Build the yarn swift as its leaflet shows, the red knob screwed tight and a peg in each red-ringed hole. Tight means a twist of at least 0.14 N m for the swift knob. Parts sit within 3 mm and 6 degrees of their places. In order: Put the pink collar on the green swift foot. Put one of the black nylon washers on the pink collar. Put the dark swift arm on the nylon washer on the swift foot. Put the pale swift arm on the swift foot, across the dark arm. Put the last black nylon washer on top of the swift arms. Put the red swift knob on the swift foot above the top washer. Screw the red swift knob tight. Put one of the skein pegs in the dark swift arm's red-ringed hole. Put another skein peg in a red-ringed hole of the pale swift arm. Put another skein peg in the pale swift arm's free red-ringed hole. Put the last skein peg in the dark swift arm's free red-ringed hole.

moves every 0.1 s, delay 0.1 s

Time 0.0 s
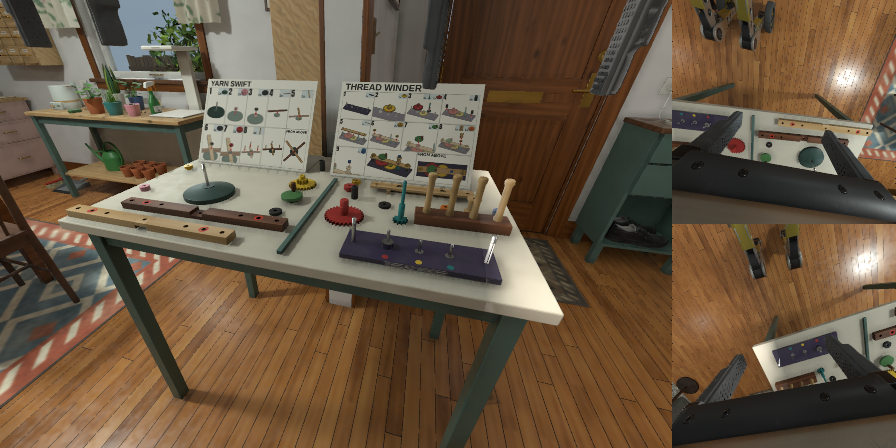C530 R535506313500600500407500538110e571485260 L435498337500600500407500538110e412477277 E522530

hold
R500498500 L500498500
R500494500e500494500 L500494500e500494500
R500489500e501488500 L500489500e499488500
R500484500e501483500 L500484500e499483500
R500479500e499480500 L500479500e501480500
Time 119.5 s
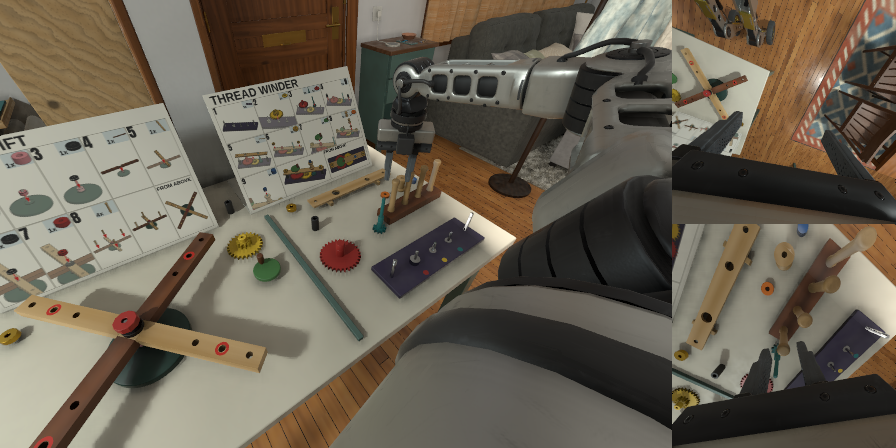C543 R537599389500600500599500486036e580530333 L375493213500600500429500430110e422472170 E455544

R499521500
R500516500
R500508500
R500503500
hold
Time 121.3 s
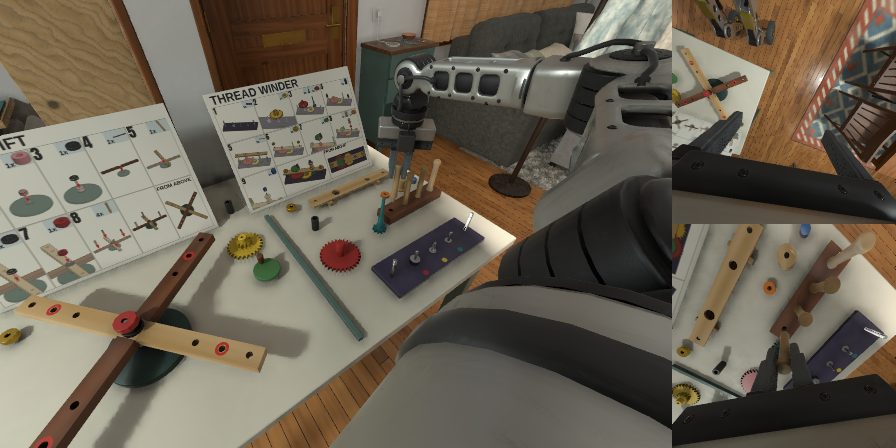C543 R537592389500600501599501489017e581530332 L375493213500600500429500430110e422472170 E455544

R479461479499490499500
R469474469499489499500
R463486464500488500500
R461494462500488501500
R460500460499487500500e489491506
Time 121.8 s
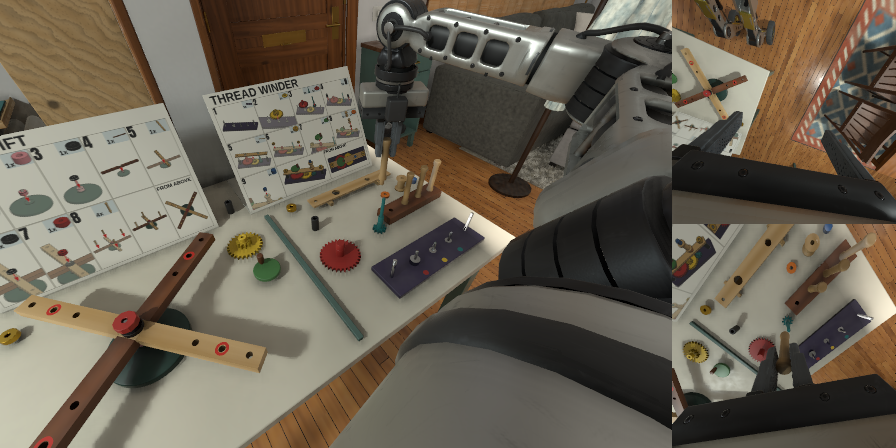C543 R524574377500600501600500508017e581527332 L375493213500600500429500430110e422472170 E455544

R460502460499486500500
R460502461499486500500
R460502461499486501500
R460502461499485501500
R461502461500485500500e470486511
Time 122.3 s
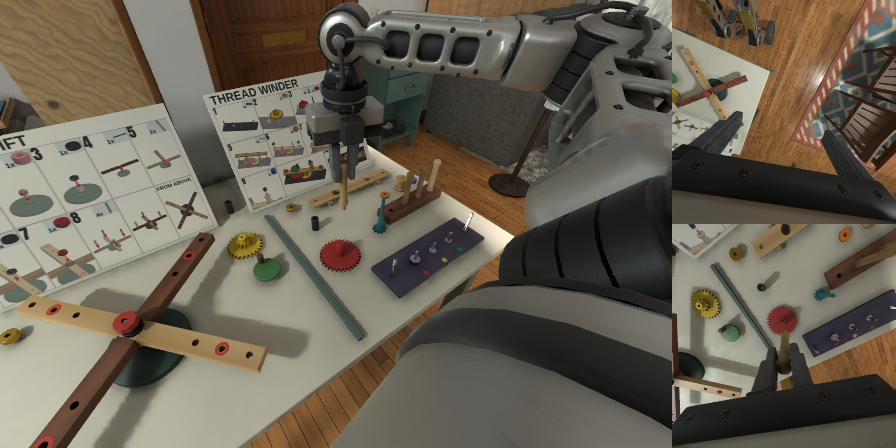C543 R502574356500600500594500533017e572523337 L375493213500600500429500430110e422472170 E455544

R460502461500485500500e466483510
R460502461500485501500
R461502461499485501500
R461502461499484500500
R460502461500484500500
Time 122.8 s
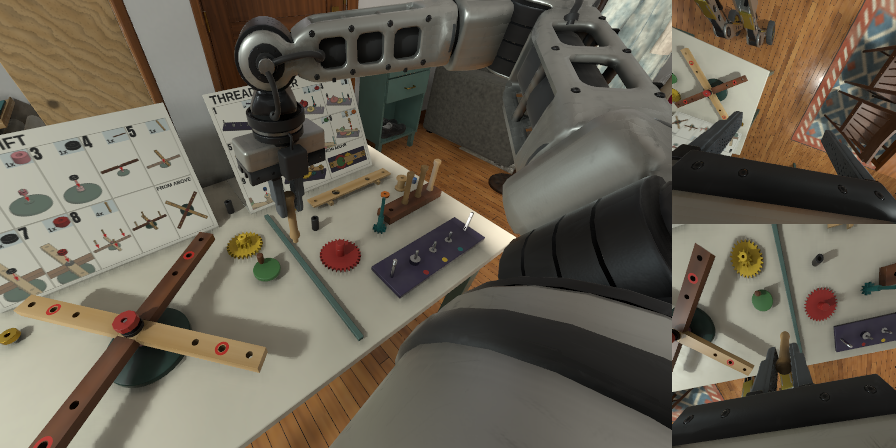C543 R478576332500600500579500561017e547514343 L375492213500600500429500430110e422472170 E455544

R460502461500485501500
R460502461499485501500e450492495
R461502461499485500500
R461501461500485500500
R460502461500486501500
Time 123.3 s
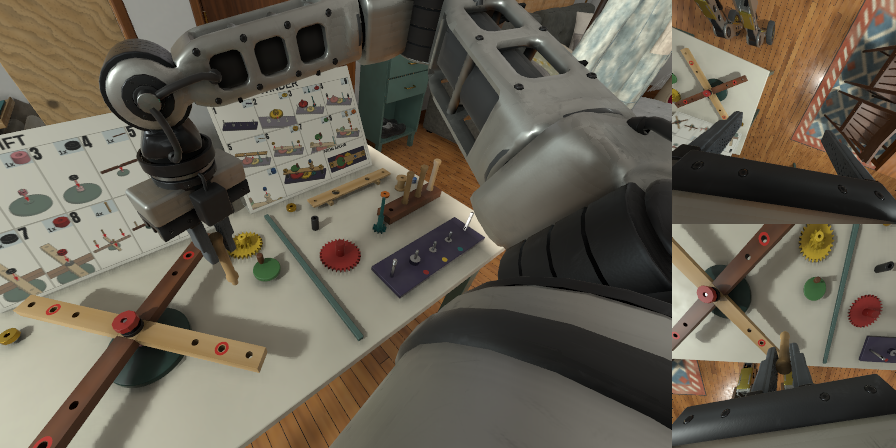C543 R459577313500600500561500580017e524511341 L375492213500600500429500430110e422472170 E455544

R460502462500486501500
R461502462500486501500
R460501461500487501500
R460502461500488500500
R461502461500488500500e459503466
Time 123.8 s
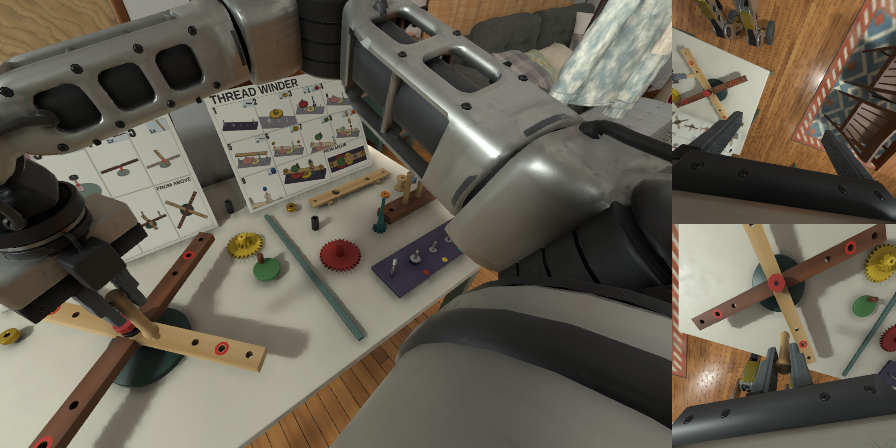C543 R435578290500600500536500593017e492513327 L375492213500600500429500430110e422472170 E455544

R461504462500489501500
R461506463500490501500
R463509465500491501500
R472515473500493501500
R482520483500495501500
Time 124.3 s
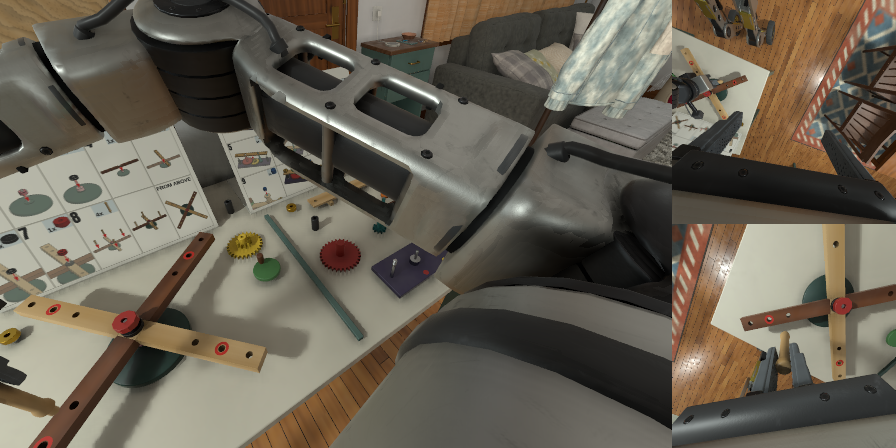C543 R414581270500600500517500599017e474518307 L375492213500600500429500430110e422472170 E455544

R491518493
R497514499
R500509501
R500505501
hold
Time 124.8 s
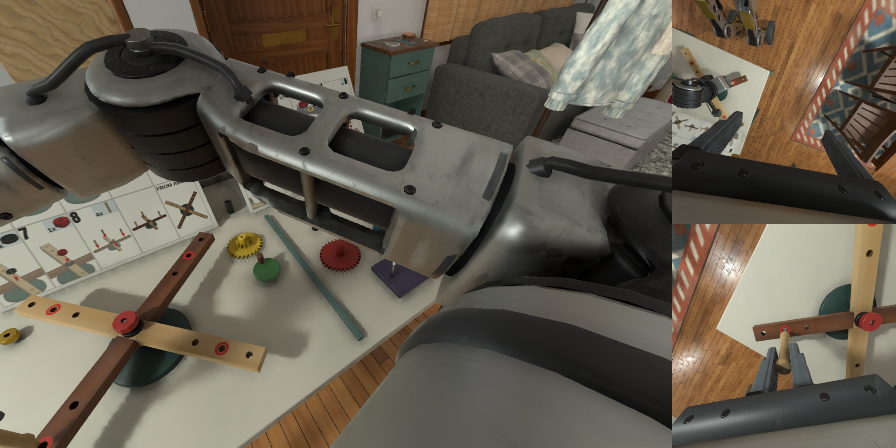C543 R411589267500600500514500599017e472522304 L375492213500600500429500430110e422472170 E455544

hold
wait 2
R500501501
R500503501
R500505500
R500505500
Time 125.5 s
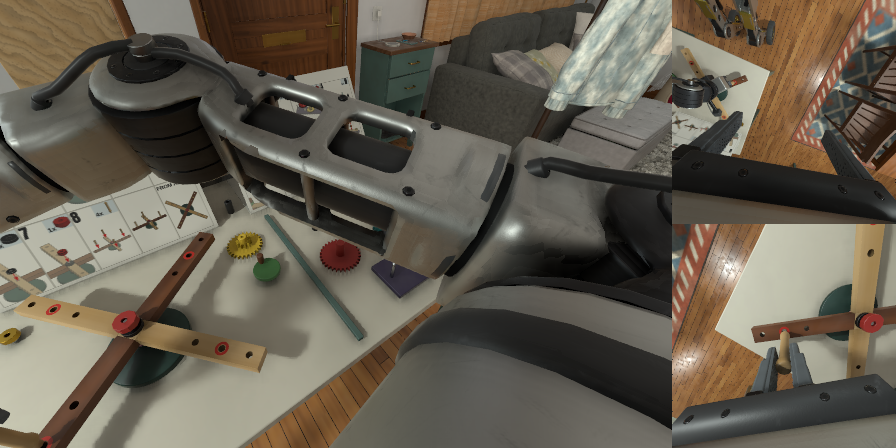C543 R411590267500600500514500599017e472523304 L375492213500600500429500430110e422472170 E455544

R500505500
R500505500
R500505500
R500505500
R500505500
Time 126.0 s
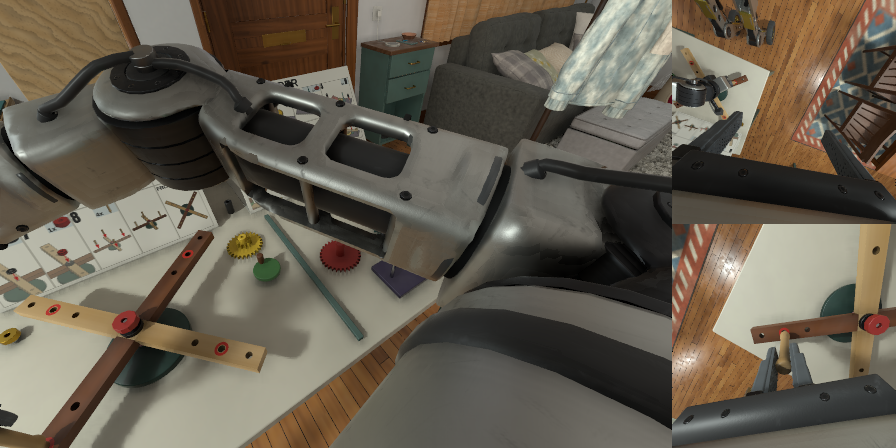C543 R411593267500600500514500599017e471524304 L375492213500600500429500430110e422472170 E455544

R500505500
R500505500
R500504500
hold
R500501501
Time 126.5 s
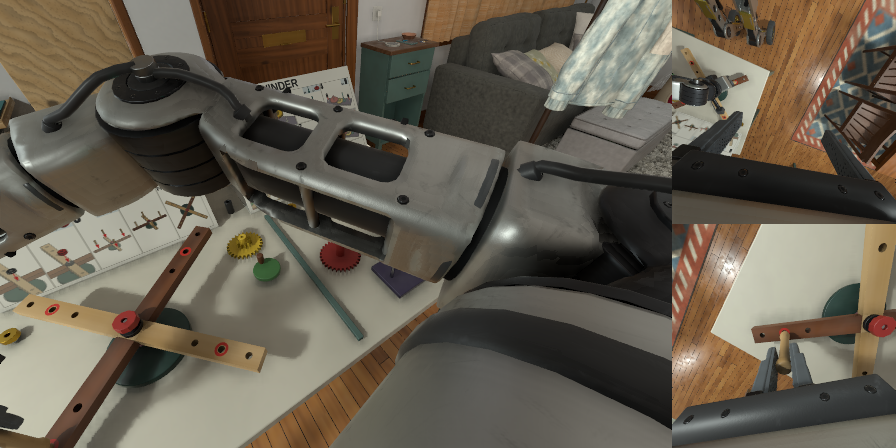C543 R411595267500600500514501599017e471526304 L375492213500600500429500430110e422472170 E455544

hold
hold
hold
R500500500500500500519
hold
hold
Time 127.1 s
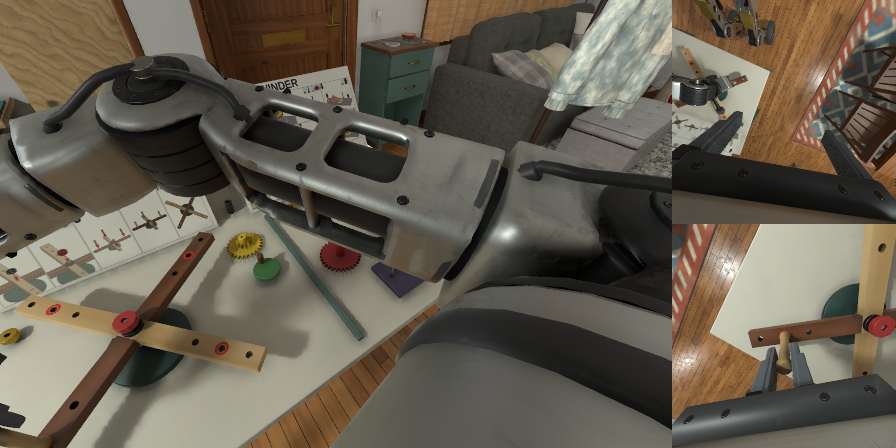C543 R411595267500600500514500599036e471526304 L375492213500600500429500430110e422472170 E455544

hold
R500495500
R500486500
R503474503
R508465507500500499500
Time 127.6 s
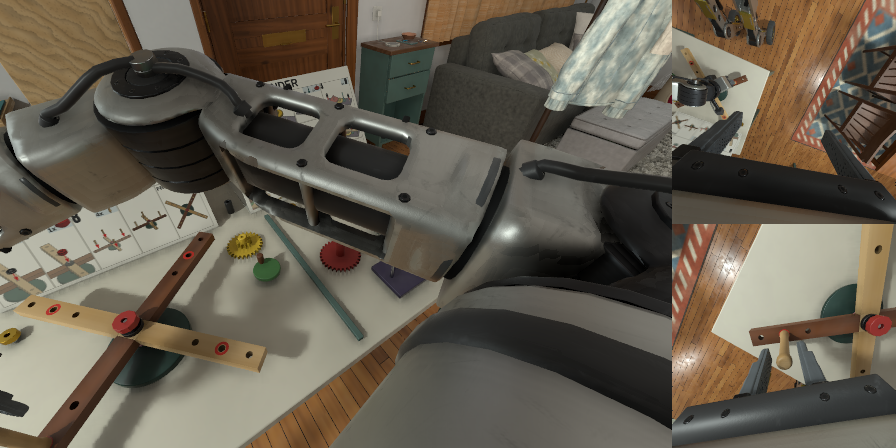C543 R411591267500600500514500599036e472522305 L375492213500600500429500430110e422472170 E455544

R517466516
R528475527
R536486535500500500500
R539494538
R540500539
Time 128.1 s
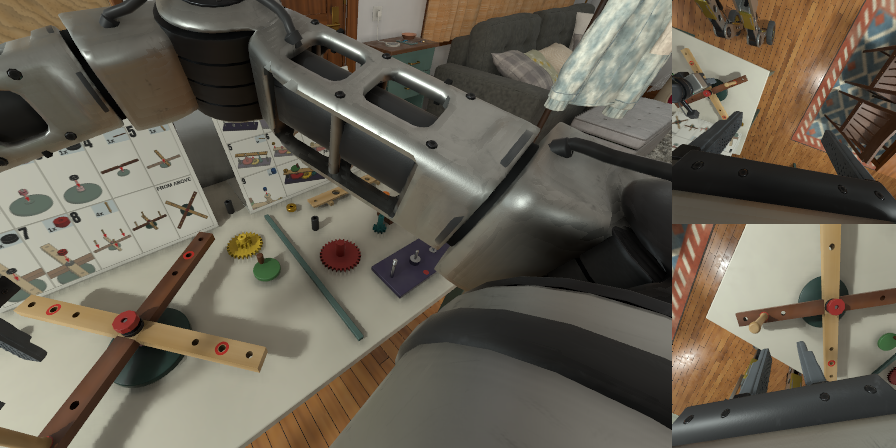C543 R424578280500600500514500599036e486514322 L375492213500600500429500430110e422472170 E455544

R540503539
R540504539
R540503538e545498527
R540503538e546498523
R540503538
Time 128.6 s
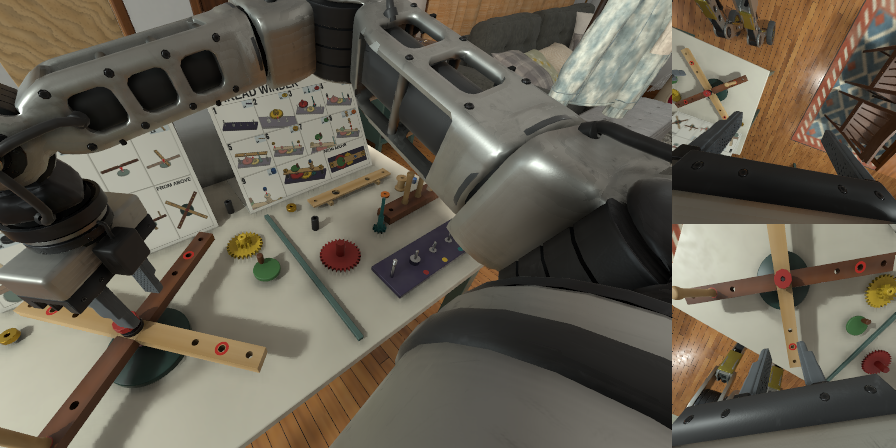C543 R444579299500600500514500599036e505513336 L375492213500600500429500430110e422472170 E455544

R540504539
R539503539
R539503539
R540503538
R540503538
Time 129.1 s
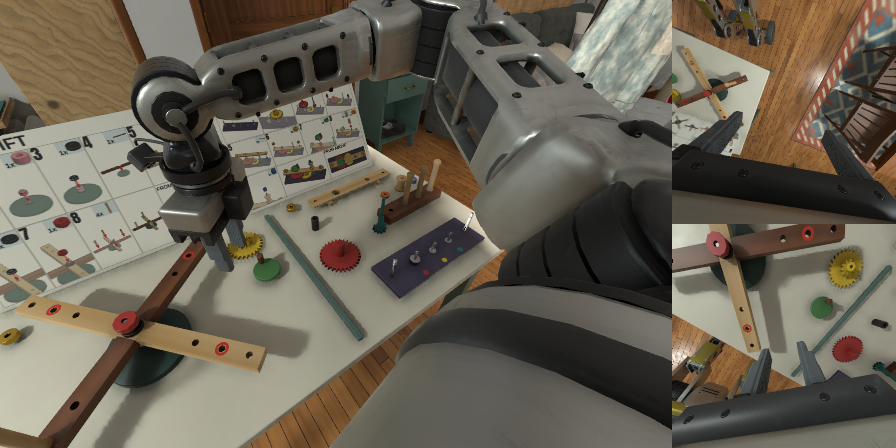C543 R468581322500600500514500599036e539517344 L375493213500600500429500430110e422472170 E455544

R539503538e548506497
R539503538
R539502538
R540503538
R540503538
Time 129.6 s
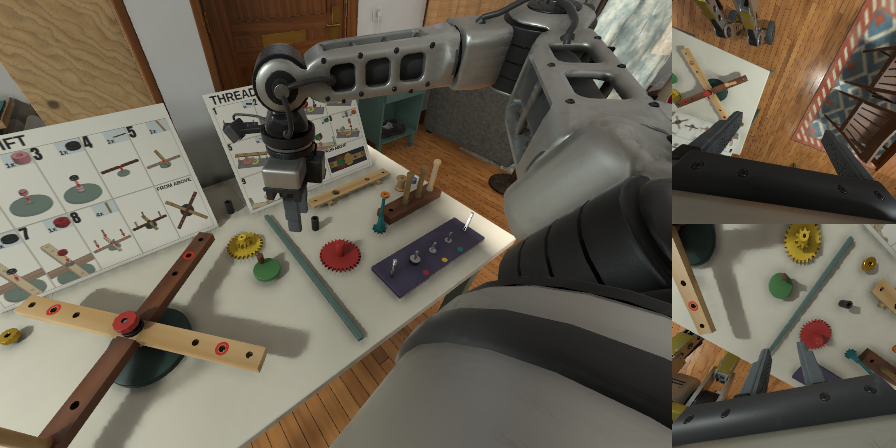C543 R488582340500600500514500599036e560521342 L375493213500600500429500430110e422472170 E455544

R540503539
R539503539
R539503538
R539502538
R539502538
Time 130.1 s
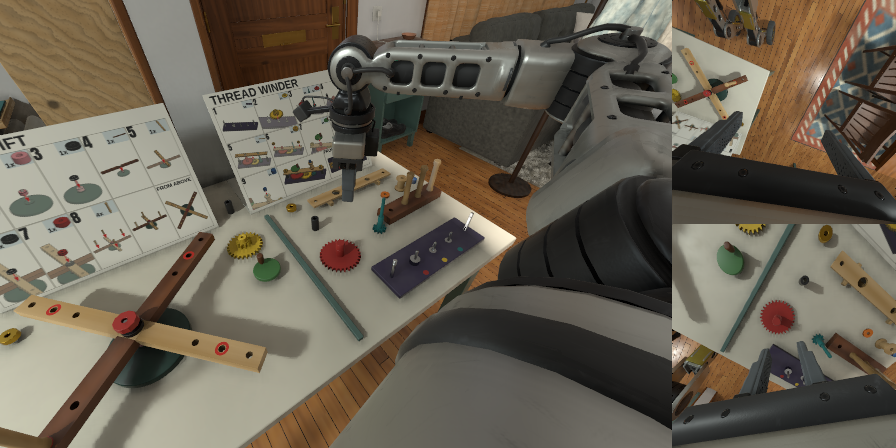C543 R512584363500600500514500599036e579529334 L375493213500600500429500430110e422472170 E455544

R540503538
R540503538
R539503538
R539504538
R538505538
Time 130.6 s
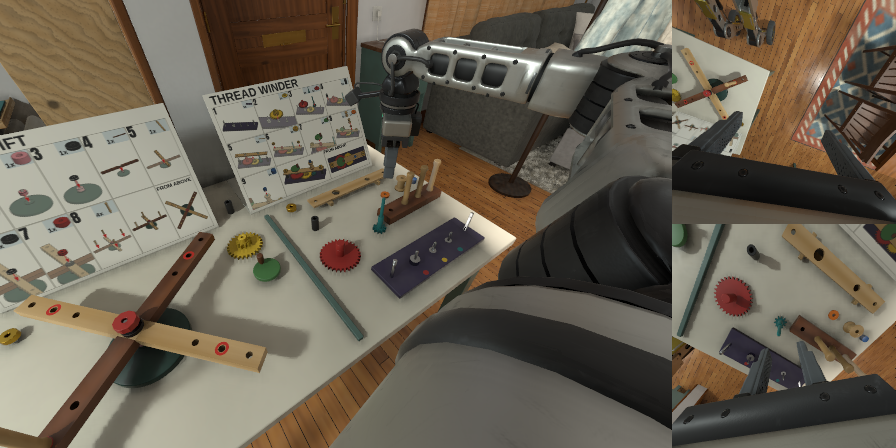C543 R531585381500600499514501599036e583530331 L375493213500600500429500430110e422472170 E455544

R533508533
R524513524e494497504
R514514515
R505513506
R500511501
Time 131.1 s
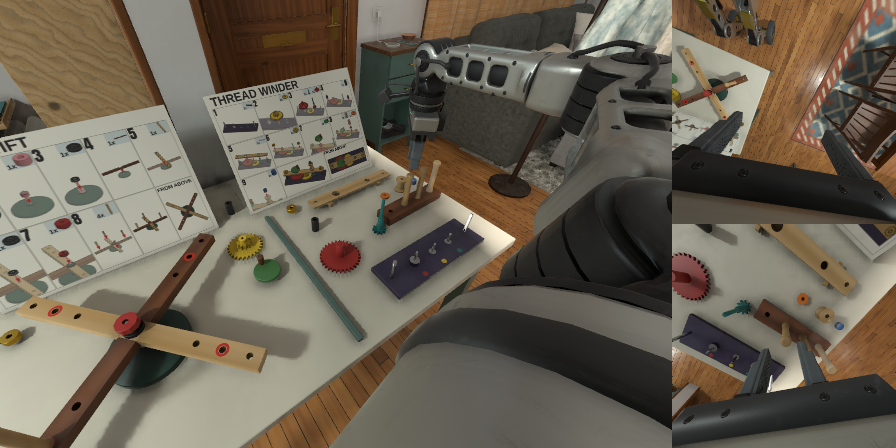C543 R547591396500600500514500599036e580531333 L375494213500600500429500430110e422472169 E455544

R499507500
hold
R500501500
hold
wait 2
R500507500
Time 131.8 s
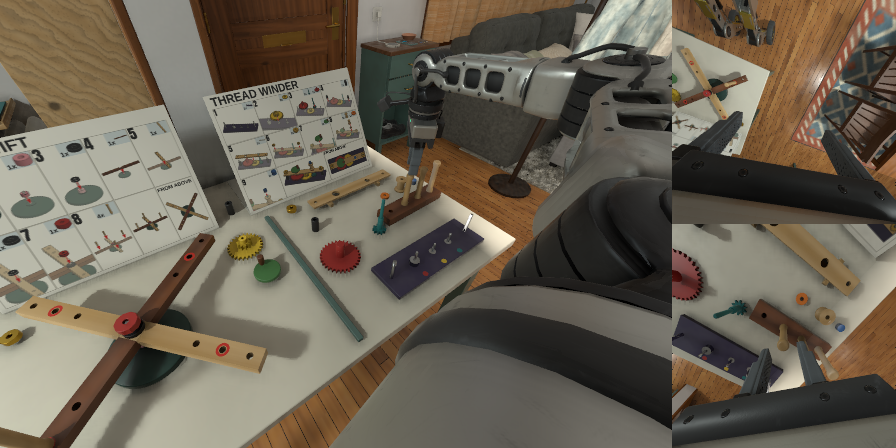C543 R547594397500600500514500599036e580531333 L375494213500600500429500430110e422472169 E455544

R499514500
R499521499
R500524499
R501521500
R500515500
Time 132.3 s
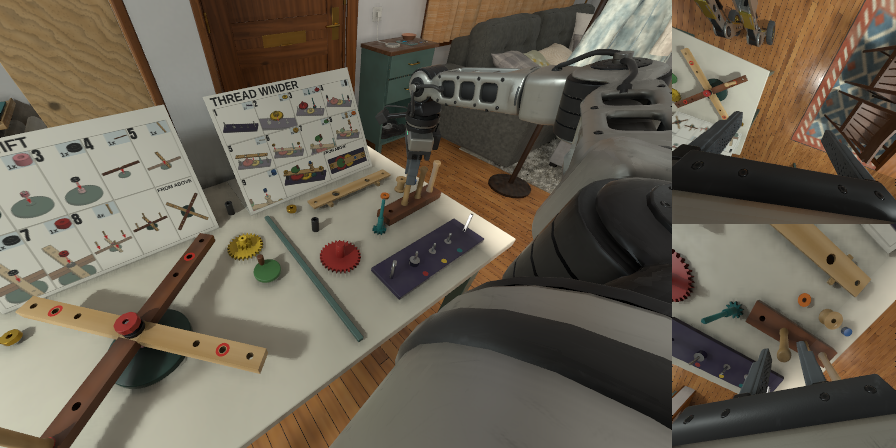C543 R547603396500600500514500599036e579533334 L375494213500600500429500430110e422472169 E455544

R499508500
hold
R500500500
R500500500500500500464
hold
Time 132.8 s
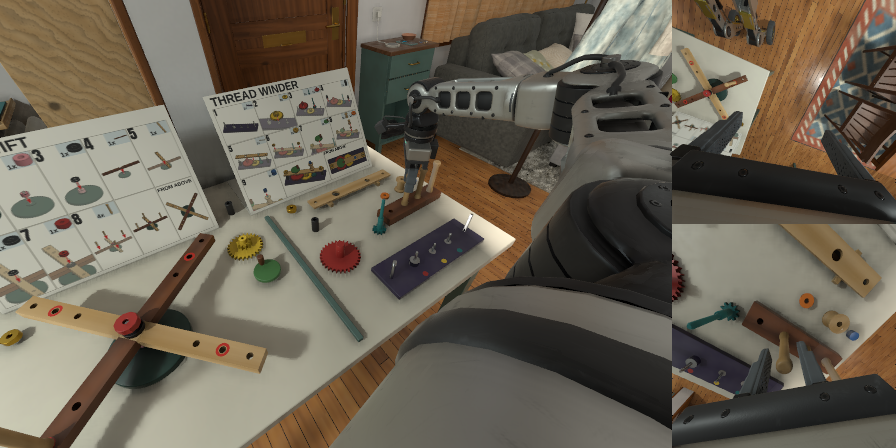C543 R547607397500600500514500599036e578533334 L375494213500600500429500430110e422472169 E455544

hold
hold
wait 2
R500492500
R500482500
R500469500
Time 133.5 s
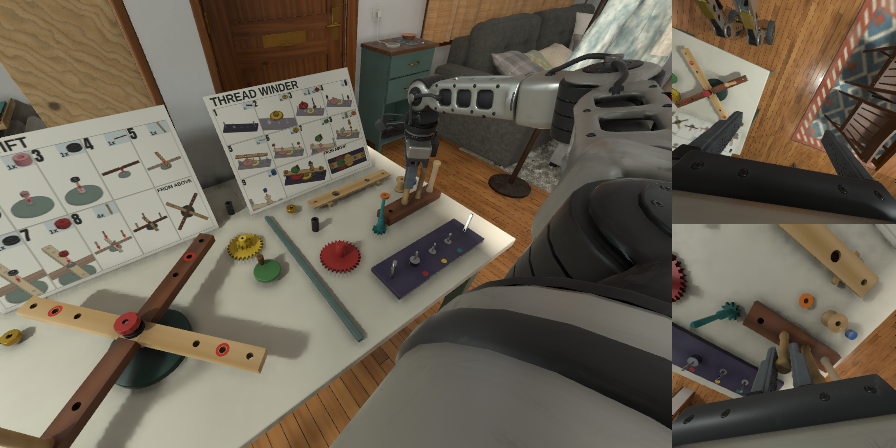C543 R547605396500600500514500599017e578533334 L375494213500600500429500430110e422472169 E455544

R500461500
R501457500
R500459500
R500468500
R500479500
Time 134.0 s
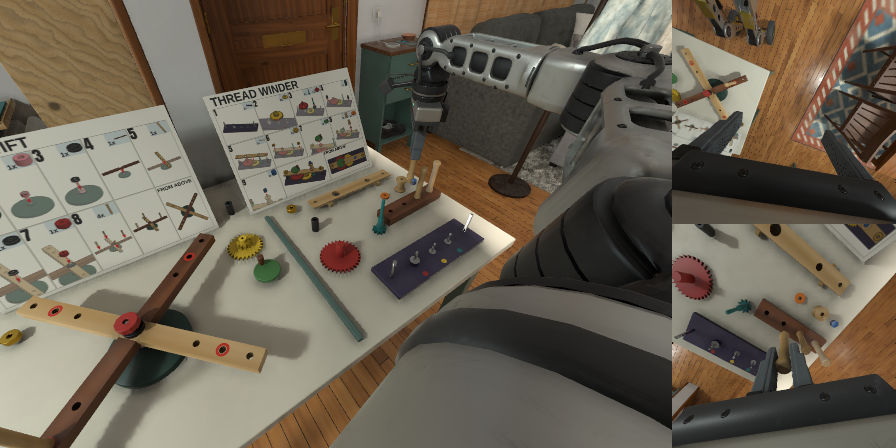C543 R547582397500600500514500599017e580530333 L375494213500600500429500430110e422472169 E455544

R500490500
hold
hold
B500500501
B500500508
B500500523
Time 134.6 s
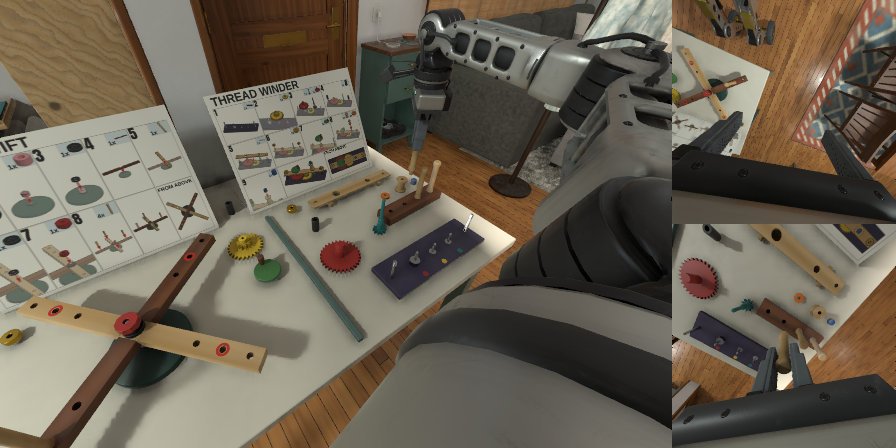C543 R547580397500600500514500599017e580530333 L375494213500600500429500430110e422472170 E455544

R499500500 L500500499 B500500539
R498499500 B500500552
R498499500 B500500562
R499500500 L500500499 B500500568
B500500570
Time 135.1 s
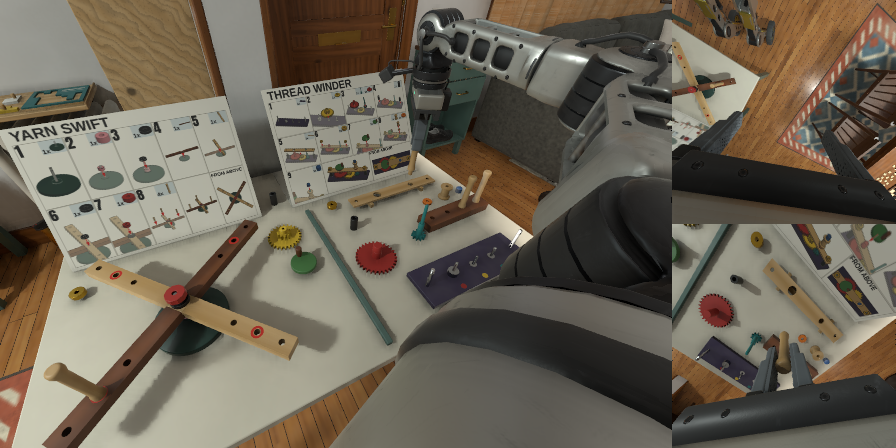C543 R546580397500600500514500599017e580530333 L375493213500600500429500430110e422472169 E455544

R500500500 B500500567
B500500561
B500500551
R501500500 B500500537
L500500501 B500500522
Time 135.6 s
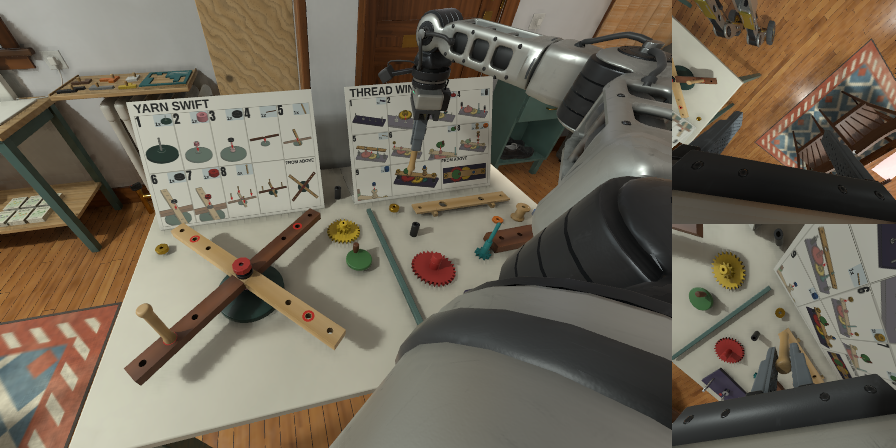C543 R546580397501600500514500599017e581530332 L375494213500600500429500430110e421472170 E455544

R502500500
R502500500 L500500502
hold
hold
hold
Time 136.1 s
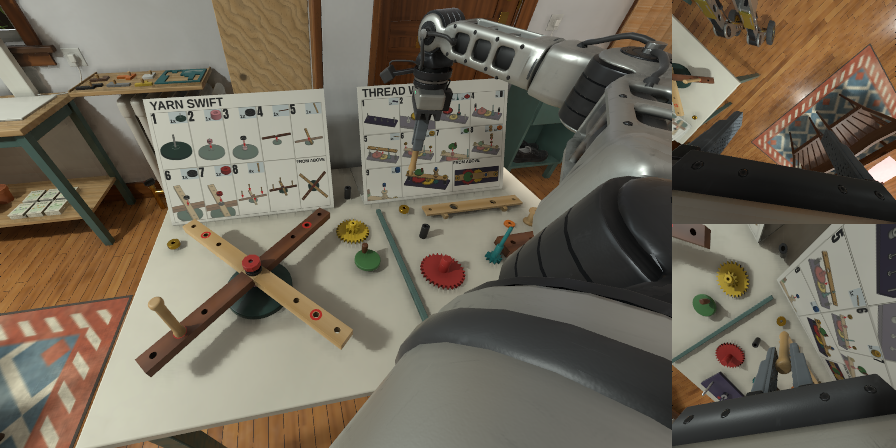C543 R547580397500600500514500599017e580530333 L375494213500600500429500430110e422472169 E455544

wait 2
R492500497
R481500494
R469500490
R461500486
R454500484
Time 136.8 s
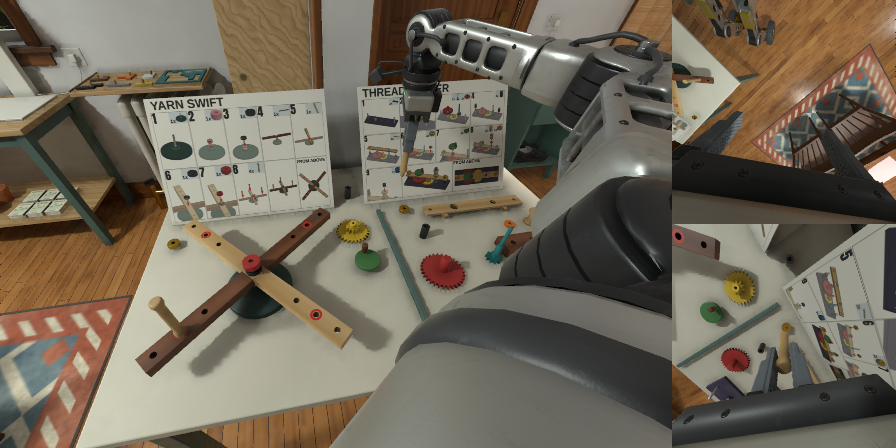C543 R539580394500600500514500599017e579530334 L375494213500600500429500430110e422472169 E455544

R450500483
R449500483
R449500483
R449500483e473495511
R450500482e470493511
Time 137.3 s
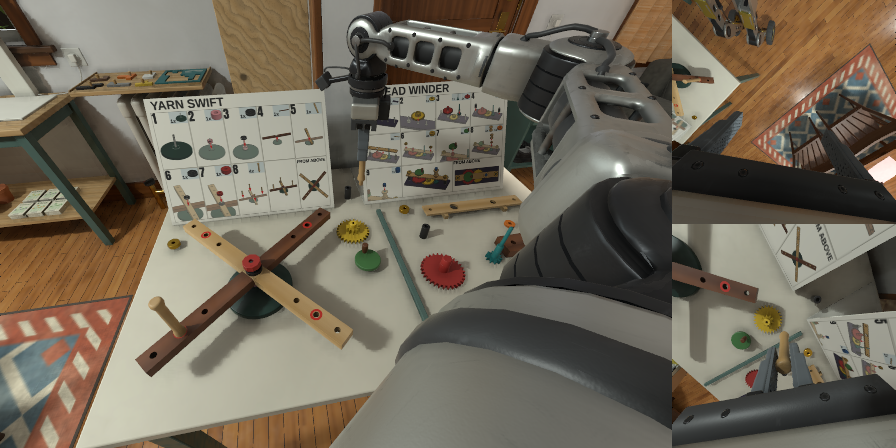C543 R513580385501600500514500599017e568528339 L375494213500600500429500430110e422472169 E455544

R450499483
R449499483
R449500483
R449500483
R450500483
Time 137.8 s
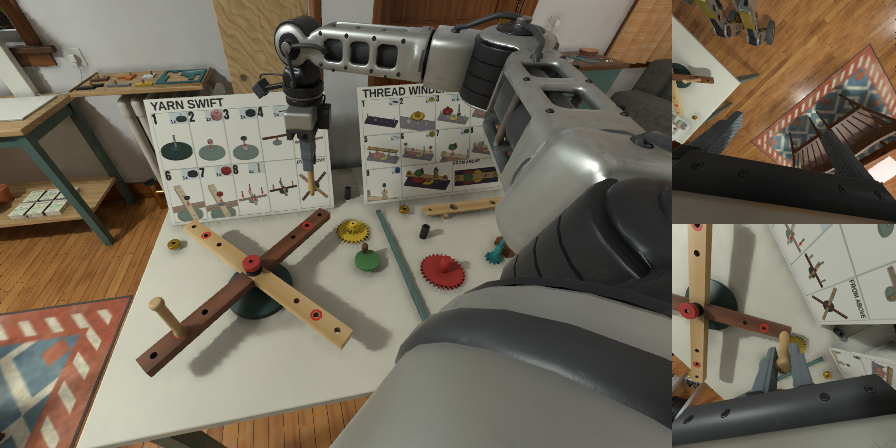C543 R485580376501600500514500599017e550526345 L375494213500600500429500430110e422472169 E455544

R450500483
R449500482e457496497
R449500482e455496494
R450500483
R450502483
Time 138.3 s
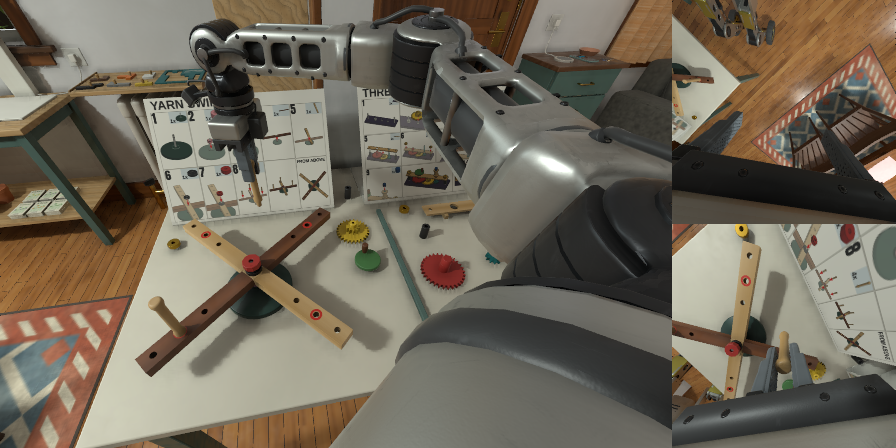C543 R457580367501600500514500599017e526524345 L375494213500600500429500430110e422472169 E455544

R451505483
R454509485
R466515489
R480519493
R492517498
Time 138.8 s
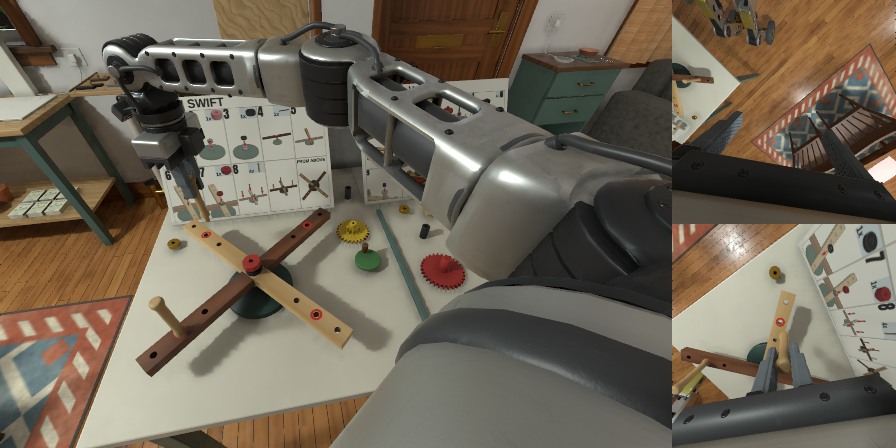C543 R433584359501600500514500599017e501527336 L375494213500600500429500430110e422472169 E455544

R498513500
R500508501
R500504500
R501502500
hold
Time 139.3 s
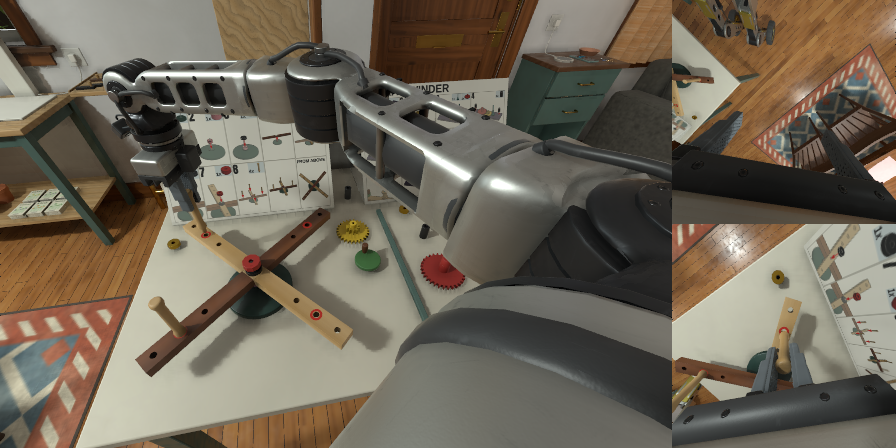C543 R430590358500600500514500599017e498531335 L375494213500600500429500430110e422472169 E455544

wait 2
R500500500
R501501500
R501503499
R501504500
R500505500
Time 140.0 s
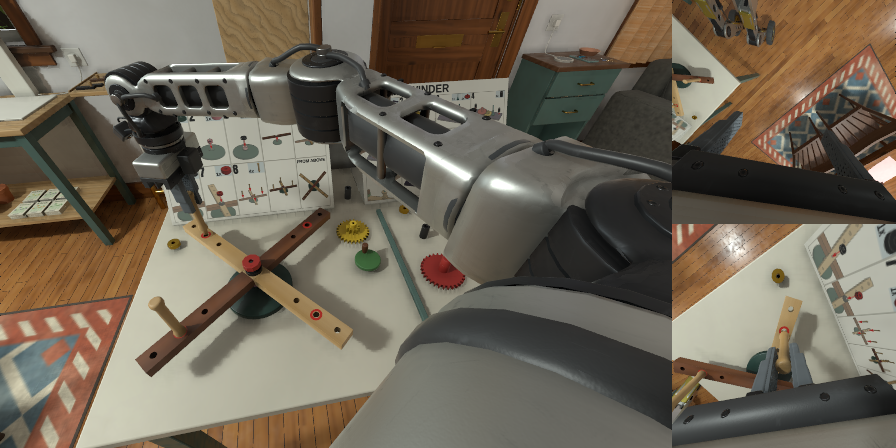C543 R431591358500600500514500599017e499531335 L375494213500600500429500430110e422472169 E455544

R500505500
R500505500
R500505500
R500505500
R500505500
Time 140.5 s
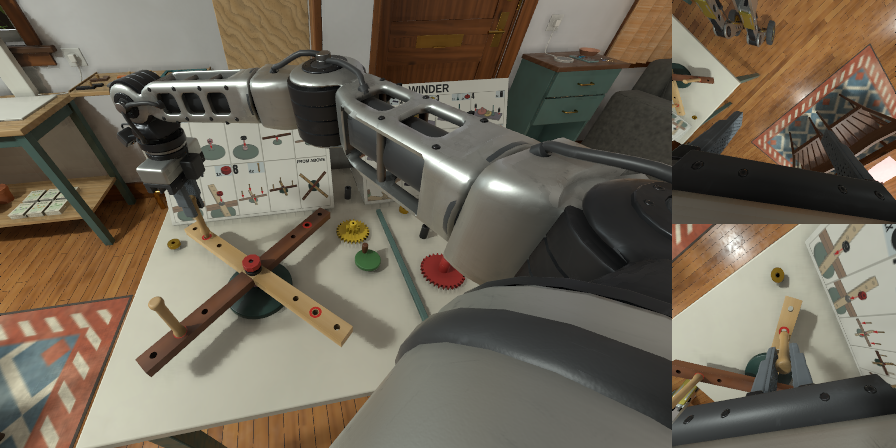C543 R431594358500600500514500599017e499532335 L375494213500600500429500430110e422472169 E455544

R500505500
R500506500
R500505500
R500504500
hold
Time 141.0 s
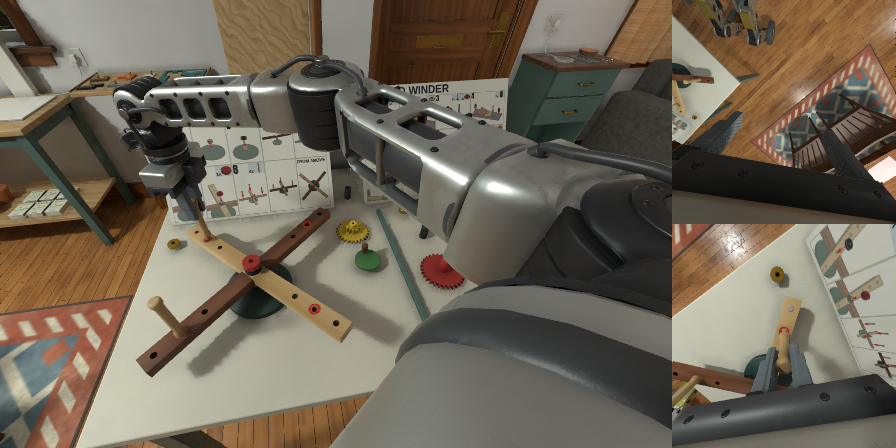C543 R431596358500600500514500599017e499533335 L375494213500600500429500430110e422472170 E455544

hold
R500497500
R500492500
R500489500
R500488500
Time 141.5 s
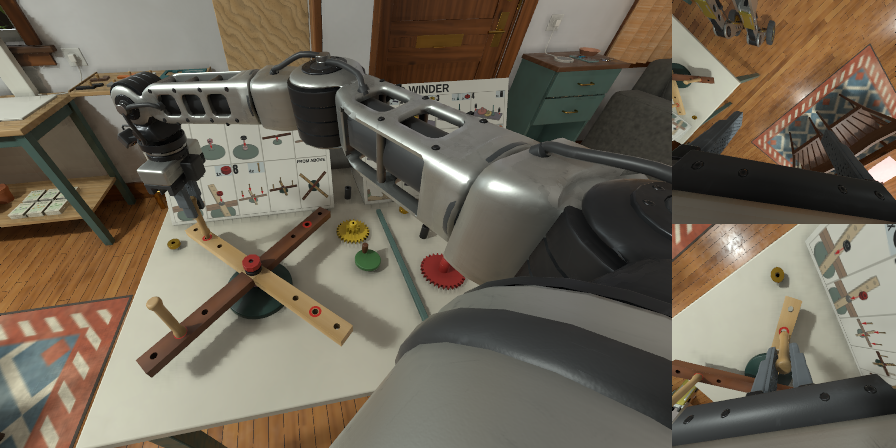C543 R431594358500600500514500599017e499533335 L375494213500600500429500430110e422472169 E455544

R500492500
hold
hold
hold
hold
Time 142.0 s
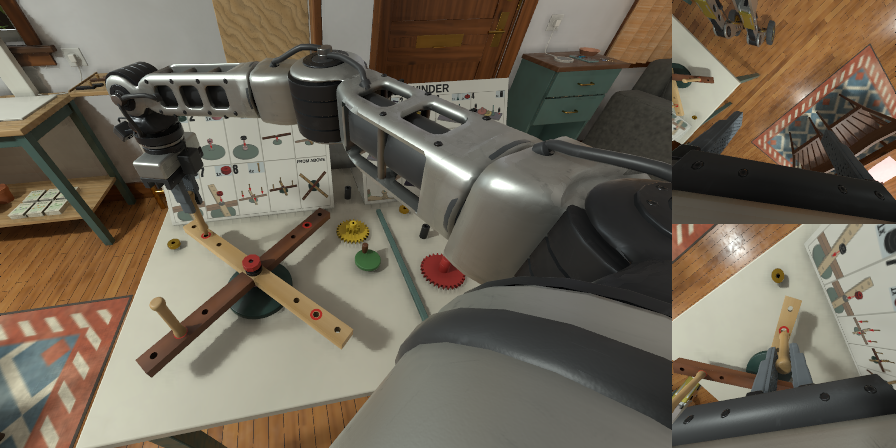C543 R431591358500600500514500599017e499531335 L375494213500600500429500430110e422472169 E455544

hold
hold
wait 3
R499501500
R499503500
R499505500
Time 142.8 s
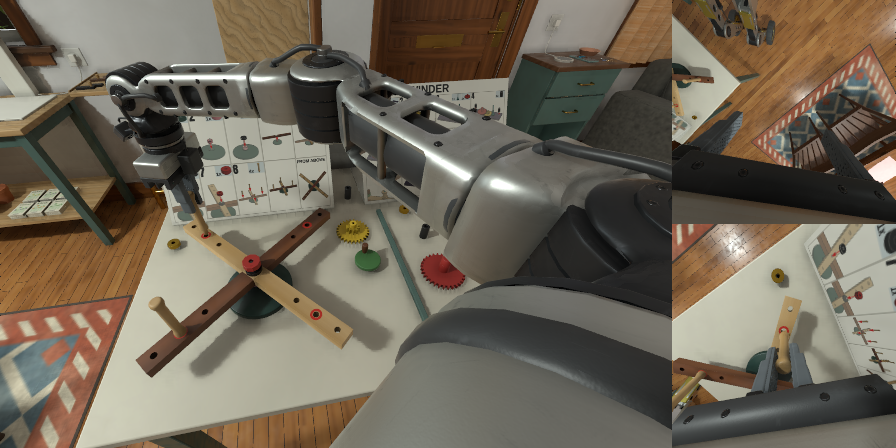C543 R431591358500600500514500599017e499531335 L375494213500600500429500430110e422472169 E455544

R500505500
R500505500
R500506500
R500506500
R500506500
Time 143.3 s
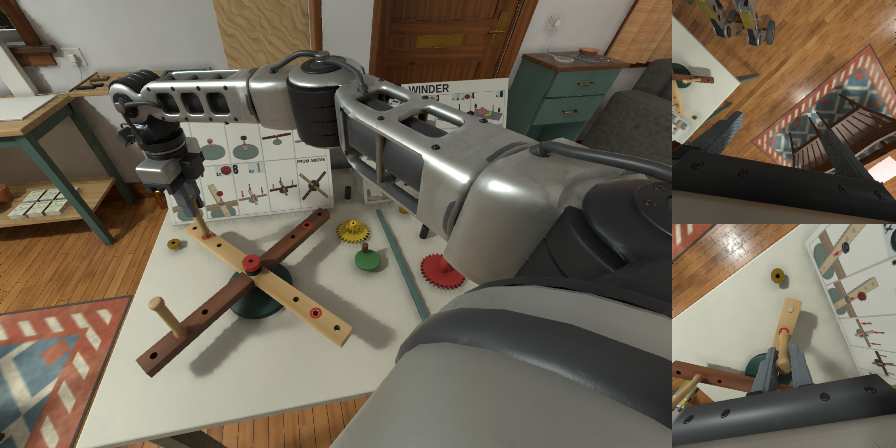C543 R431594358500600500514500599017e499533335 L375494213500600500429500430110e422472169 E455544

R500506500
R500505500
R501503499
hold
hold
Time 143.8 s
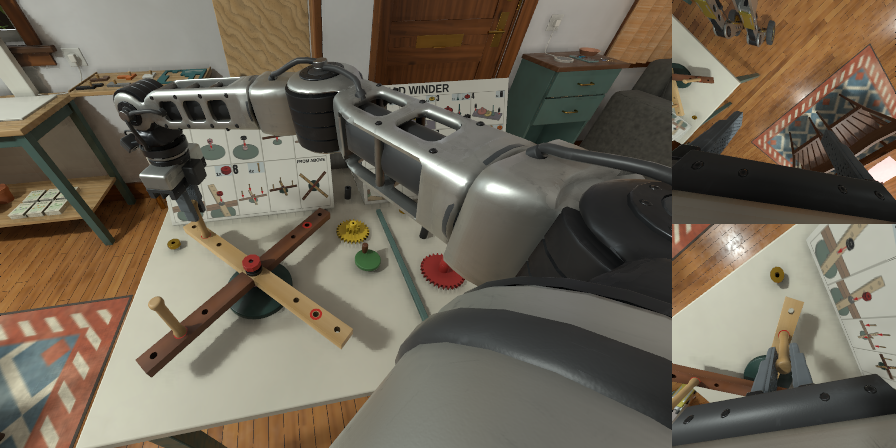C543 R431597358500600500514500599017e499534335 L375494213500600500429500430110e422472169 E455544

hold
hold
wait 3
R500500500500500500519
hold
hold
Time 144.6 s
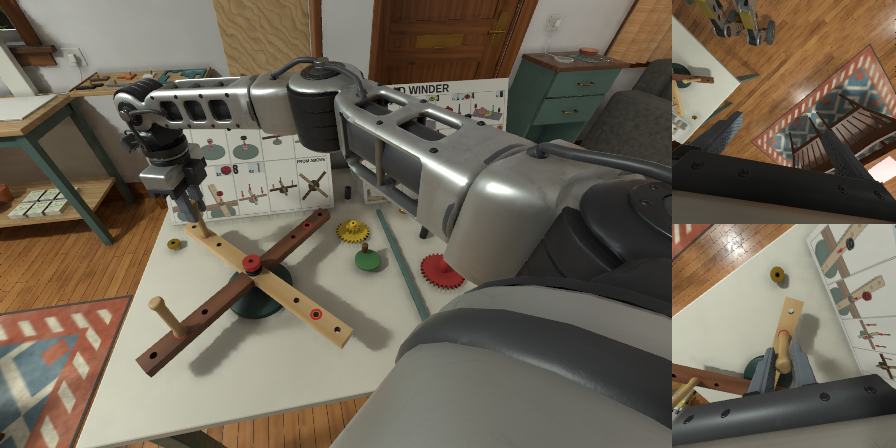C543 R431596358500600500514500599036e499534335 L375494213500600500429500430110e422472169 E455544

hold
R500496500
R500490500
R500481500
R500474500
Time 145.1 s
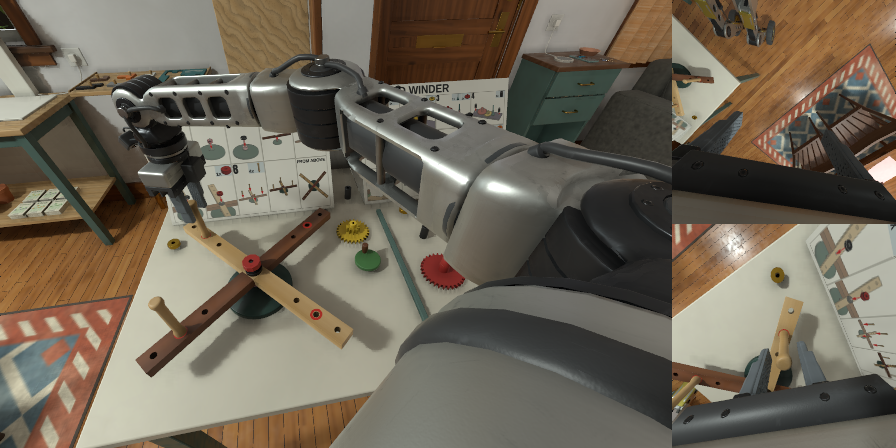C543 R431593358500600500514500599036e499532335 L375494213500600500429500430110e422472169 E455544

R500473500
R500479500
R500487500
R500495500
hold
